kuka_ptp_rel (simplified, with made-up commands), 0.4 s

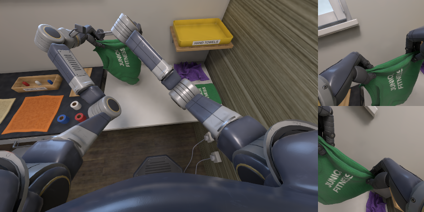R joints -19 68 -29 55 -12 -74 41, 699 66 1184, 38 -5 -92, 93 0 38, 1, tips 15 36 125, 22 54 127, 2 51 127, -13 48 122, -28 49 110. L joints -5 58 33 73 16 -78 -20, 700 222 1185, 34 -42 -84, -93 0 -37, 2, tips 15 -35 125, 21 -52 126, 1 -52 126, -13 -47 121, -27 -49 109. Torso joints 692. Base. Head -6 60. Camera 98 -9 1536, 50 -5 -87, -11 -99 0

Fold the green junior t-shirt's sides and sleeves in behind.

R: PTP_REL {A1 0.29, A2 -0.37, A3 0.02, A4 1.10, A5 0.02, A6 -0.50, A7 -0.18}
R: GRIP(0.0)
L: PTP_REL {A1 -0.31, A2 -0.19, A3 -0.08, A4 0.80, A5 -0.11, A6 -0.31, A7 0.28}
L: GRIP(0.0)
SET_base({forward 56.6, left 35.3, turn_left -0.01})
